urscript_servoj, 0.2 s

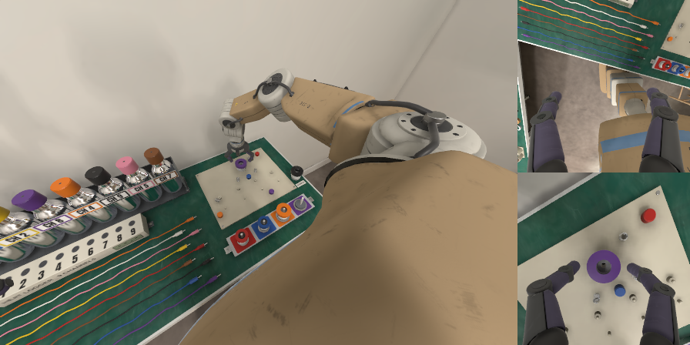R joints 83 29 -126 51 -50 4 -101, 508 -438 59, 16 -18 -97, -74 -67 0, 72, tips 0 -45 146, 0 44 147. L joints 142 25 -98 115 -84 48 -91, 294 183 448, 0 0 -100, 0 -100 0, 126, tips 0 75 146, 0 -74 147. Torso joints 557. Base. Head -49 51. Camera 68 -59 665, 41 -48 -77, -76 -65 0
servoj([1.4428, 0.5049, -2.2064, 0.8859, -0.8732, 0.0744, -1.7641]) # right
rq_move(110) # right
set_thumb([0.000, -0.045, 0.146]) # right
set_index([0.000, 0.044, 0.147]) # right
servoj([2.4697, 0.4412, -1.7046, 2.0034, -1.4622, 0.8308, -1.5874]) # left
rq_move(0) # left
set_thumb([0.000, 0.075, 0.146]) # left
set_index([0.000, -0.074, 0.147]) # left
set_torso([0.557])
set_base([0.000, 0.000, 0.0000])
set_head([-0.8609, 0.8828])

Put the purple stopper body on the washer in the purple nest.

servoj([1.4101, 0.4850, -2.2112, 0.8405, -0.8514, 0.0862, -1.7707]) # right
rq_move(136) # right
set_thumb([0.000, -0.039, 0.140]) # right
set_index([0.000, 0.032, 0.131]) # right
set_head([-0.8599, 0.8823])
